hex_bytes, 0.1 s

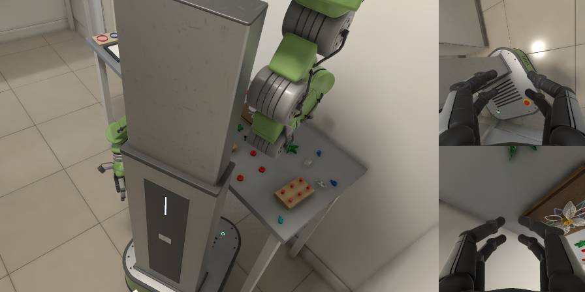R 408 783 940, 6 91 40, -99 0 15, 21, tips 18 -18 146, 18 19 146, -18 18 146, -18 -19 147. L -230 1108 733, 9 91 -41, -44 41 80, 50, tips 18 33 147, 18 -33 147, -18 -33 147, -18 33 147. Base. Camera 1630, 10 73 68, 99 -13 0

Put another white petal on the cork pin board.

8D47187A67A1853715D5A8008008008008008008008008008008008008008008008008008009A1800800800800800800800800800800800800800800800
